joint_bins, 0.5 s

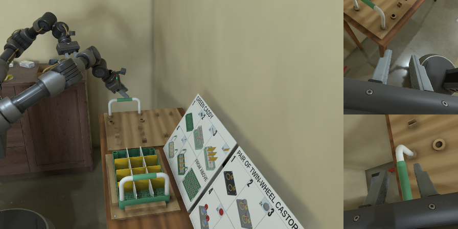R joints 115 -9 -105 60 -63 -4 -1, 709 73 948, 64 15 -76, -16 -93 -32, 44. L joints 123 62 -84 103 -72 42 -100, 493 288 1062, 20 -69 -69, -96 -27 0, 31. Torso joints 530. Base. Camera 290 -1487 1606, 36 82 -44, 92 -39 3

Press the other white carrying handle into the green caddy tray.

116 122 124 126 135 118 130 101 128 128 128 128 128 128 128 72 128 128 128 128
